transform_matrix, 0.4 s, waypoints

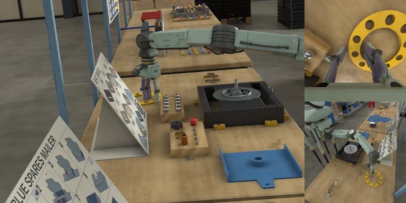R 871 -228 24, 0 0 -100, 65 -76 0, 54. Base. Camera 797 1758 614, 4 -96 -29, -100 -1 -9
matrix: 0.764 0.645 0.001 0.871 0.645 -0.764 0.001 -0.228 0.001 0.000 -1.000 0.024; gripper: 0.054
base: 0.000 0.000 0.000

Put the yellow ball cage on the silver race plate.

matrix: 0.764 0.646 0.002 0.871 0.646 -0.764 -0.001 -0.228 0.001 0.002 -1.000 0.022; gripper: 0.014
